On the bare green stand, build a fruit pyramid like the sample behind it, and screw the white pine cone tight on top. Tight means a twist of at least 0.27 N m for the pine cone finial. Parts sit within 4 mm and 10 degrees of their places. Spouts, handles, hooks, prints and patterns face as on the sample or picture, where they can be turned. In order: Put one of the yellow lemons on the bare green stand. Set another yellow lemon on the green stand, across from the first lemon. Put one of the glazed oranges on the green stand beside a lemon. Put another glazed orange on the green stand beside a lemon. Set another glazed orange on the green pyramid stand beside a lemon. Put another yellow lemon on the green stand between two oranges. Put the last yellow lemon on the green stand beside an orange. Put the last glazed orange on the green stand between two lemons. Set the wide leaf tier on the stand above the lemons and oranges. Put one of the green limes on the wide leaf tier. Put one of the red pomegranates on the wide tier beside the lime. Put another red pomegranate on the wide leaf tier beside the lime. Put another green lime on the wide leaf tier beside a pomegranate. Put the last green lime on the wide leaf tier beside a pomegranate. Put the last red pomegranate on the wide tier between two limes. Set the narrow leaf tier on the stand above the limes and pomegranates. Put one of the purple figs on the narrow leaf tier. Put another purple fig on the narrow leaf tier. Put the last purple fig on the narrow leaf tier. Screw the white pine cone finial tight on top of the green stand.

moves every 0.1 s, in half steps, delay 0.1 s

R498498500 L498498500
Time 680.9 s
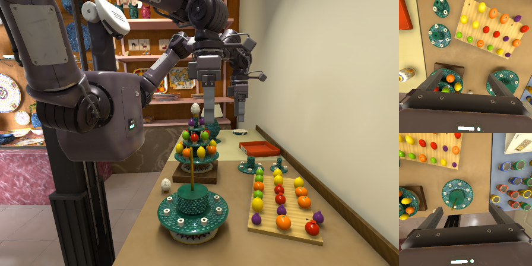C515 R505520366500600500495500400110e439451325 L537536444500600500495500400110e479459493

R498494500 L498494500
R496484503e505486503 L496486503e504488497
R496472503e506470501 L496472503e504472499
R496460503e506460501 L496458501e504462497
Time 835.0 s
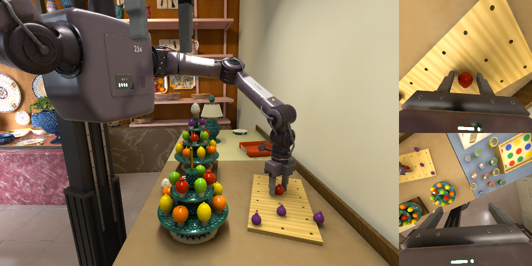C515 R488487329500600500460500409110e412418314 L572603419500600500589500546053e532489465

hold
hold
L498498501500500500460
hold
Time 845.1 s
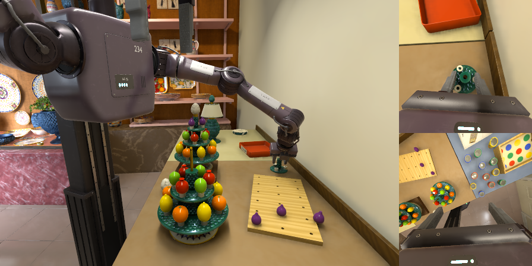C515 R488487329500600500460500409110e412418314 L596598479512582556598500478042e530499460

L496496500500500500460
L496496500500500500460
L494498499500500500465
hold
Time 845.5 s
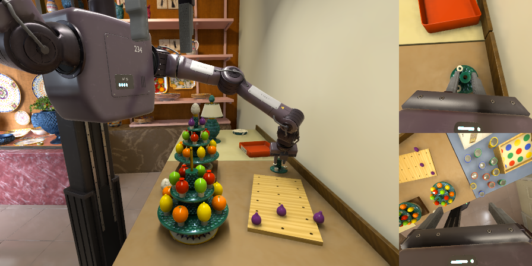C515 R488487329500600500460500409110e412418314 L596598479512582556598500478023e530498460

hold
hold
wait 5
L494496501
hold
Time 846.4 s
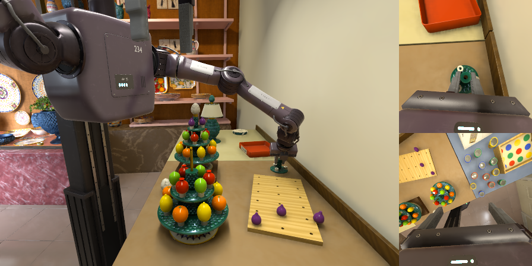C515 R488487329500600500460500409110e412418314 L596598478512582556598500478022e530498460

L496496500
hold
hold
L493474500
L486454499500498500500
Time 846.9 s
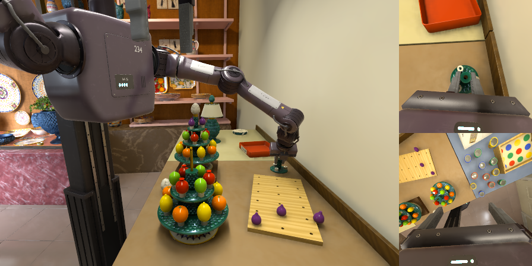C515 R488487329500600500460500409110e412418314 L596598478512582556598500478022e530498460

L453458492500488500500
L414474482500476500500
L397478474500470500500
L395474466500468500500
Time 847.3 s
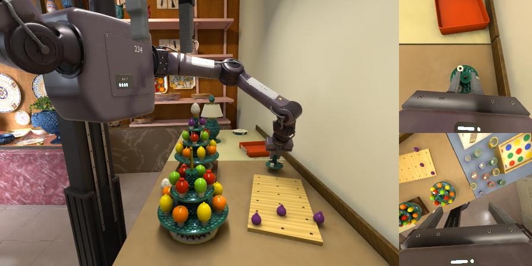C515 R488487329500600500460500409110e412418314 L586591476508582557599500487022e531489469

L395470459500468500500e506462494
L398466452501468502500e505442474
L401460450501466502500e504442469
L403454449501464502500e501444471
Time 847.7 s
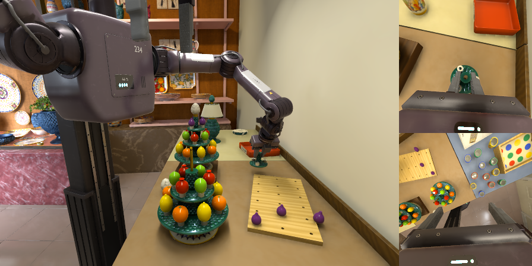C515 R488487329500600500460500409110e412418314 L564585468495582557599499510022e531480471

L408450449501464502500e499448468
L413448446501464502500e497450472
L417444441500464500500e494452475
L420442439500464500500e493454476
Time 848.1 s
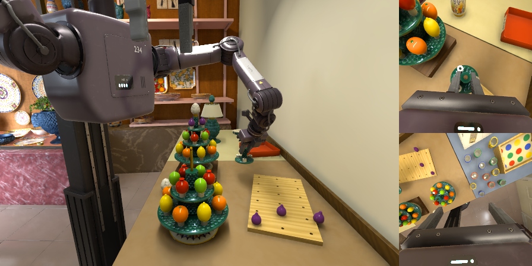C515 R488487329500600500460500409110e412418314 L544574456480582553593500536022e531468466

L424440434501464502500e491456477
L428440432499464503500e488452472
L431438430498464501500e482442471
L433436429500462500500e480446479
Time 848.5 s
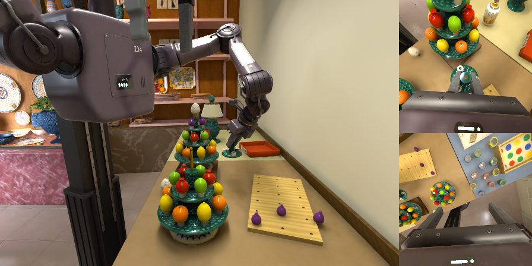C515 R488487329500600500460500409110e412418314 L528561442467582546581500559022e529457463

L436436427501462502500e481454484
L440436424499462503500e486468492
L442436421498462501500e487474498
L444438420498462501500e489480502
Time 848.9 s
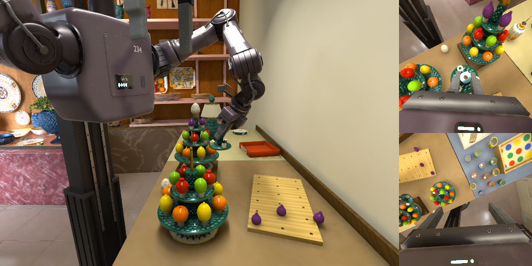C515 R488487329500600500460500409110e412418314 L515548426455582535561499579022e524447461

L447440418498462501500e495492503
L449444416499460503500e503506505
L451448413499460503500
L453456412498462501500
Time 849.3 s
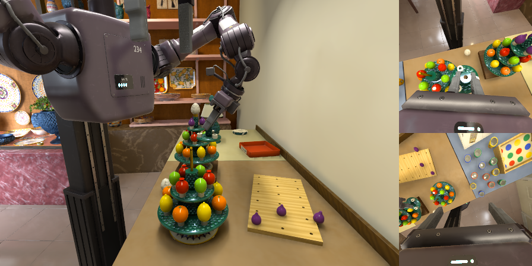C515 R488487329500600500460500409110e412418314 L503535408447582521536500593022e523444462

L453470409500462500500
L456482410500464500500
L464498426498470501500
L473510448498478501500
